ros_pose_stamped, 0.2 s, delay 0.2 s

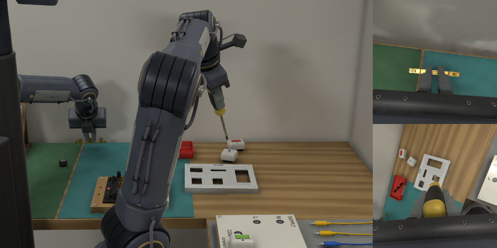R 443 -254 292, 49 -7 -87, -67 -66 -33, 29. L 678 222 40, 46 19 -86, 38 -92 0, 10. Base. Camera -839 -609 726, 89 30 -35, 32 -95 0
right_pose: {position: {x: 0.4434, y: -0.2540, z: 0.2916}, orientation: {x: -0.877, y: 0.405, z: -0.247, w: 0.074}}
right_gripper: {position: 0.0289}
left_pose: {position: {x: 0.6784, y: 0.2215, z: 0.0396}, orientation: {x: -0.947, y: -0.189, z: -0.255, w: 0.052}}
left_gripper: {position: 0.0098}
base: {forward: 0.0000, left: 0.0000, turn_left: 0.000}

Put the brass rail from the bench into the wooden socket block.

right_pose: {position: {x: 0.4434, y: -0.2540, z: 0.2919}, orientation: {x: -0.877, y: 0.405, z: -0.248, w: 0.074}}
right_gripper: {position: 0.0000}
left_pose: {position: {x: 0.6783, y: 0.2204, z: 0.0730}, orientation: {x: -0.947, y: -0.189, z: -0.255, w: 0.051}}
left_gripper: {position: 0.0000}
